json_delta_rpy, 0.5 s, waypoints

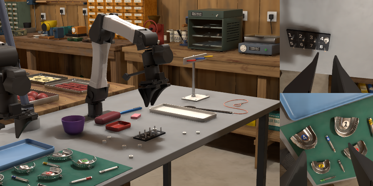R 399 -295 119, 5 2 -100, -2 100 2, 75. L 384 314 108, 21 0 -98, -2 100 -1, 27. Camera 1638 -897 549, -71 66 -22, 68 73 -2

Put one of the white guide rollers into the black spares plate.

{"left": {"position": {"x": -4.0, "y": 0.2, "z": -3.5}, "rotation": {"roll": 0.0, "pitch": 0.8, "yaw": 0.0}}}
